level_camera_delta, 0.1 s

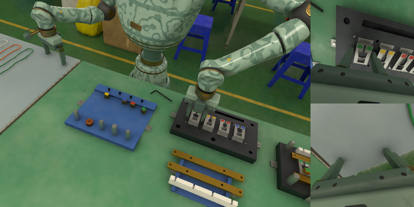R -411 630 851, 0 100 0, -80 0 60, 110. L 219 601 517, 0 100 0, 94 0 -35, 46. Base. Camera 644, 8 73 68, 99 -11 0

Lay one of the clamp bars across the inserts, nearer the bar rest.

L500498500500500500507 B500500500
